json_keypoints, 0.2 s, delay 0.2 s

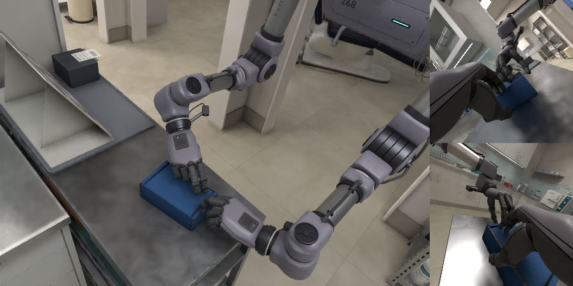R 437 -127 59, -4 39 -92, 57 77 30, 59, tips 15 10 124, 24 83 125, 5 85 125, -11 40 66, -27 38 59. L 482 -37 49, 17 -69 -71, -9 70 -71, 39, tips 15 -17 125, 23 -71 125, 5 -71 124, -11 -40 66, -27 -38 59. Base. Camera 858 199 697, -60 -43 -68, -68 72 15
{"right": {"points": [442.7, -174.1, 169.3, 414.8, -157.6, 47.2, 459.8, -97.2, 70.5], "thumb": [15.2, 10.1, 124.4], "index": [23.8, 83.4, 125.5], "middle": [5.0, 84.5, 125.0], "ring": [-11.3, 40.4, 65.6], "little": [-27.1, 38.0, 59.3]}, "left": {"points": [462.3, 46.0, 134.0, 479.8, -16.2, 28.7, 485.0, -57.3, 70.1], "thumb": [14.9, -17.3, 124.7], "index": [22.6, -70.6, 124.9], "middle": [5.0, -71.3, 124.4], "ring": [-11.3, -39.6, 66.3], "little": [-27.1, -37.7, 59.2]}, "base": [0.0, 0.0, 0.000]}

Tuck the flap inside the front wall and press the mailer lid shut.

{"right": {"points": [438.9, -174.5, 199.2, 409.2, -159.0, 77.7, 454.4, -100.3, 98.5], "thumb": [15.4, 10.2, 124.4], "index": [23.8, 82.9, 125.5], "middle": [5.0, 79.8, 126.6], "ring": [-11.4, 40.4, 64.8], "little": [-27.2, 38.0, 58.9]}, "left": {"points": [450.4, 71.8, 170.1, 467.5, 12.4, 62.7, 473.2, -31.5, 105.7], "thumb": [14.8, -17.4, 124.7], "index": [23.0, -74.4, 125.5], "middle": [5.0, -75.8, 125.9], "ring": [-11.1, -39.6, 66.2], "little": [-27.3, -37.6, 58.6]}}
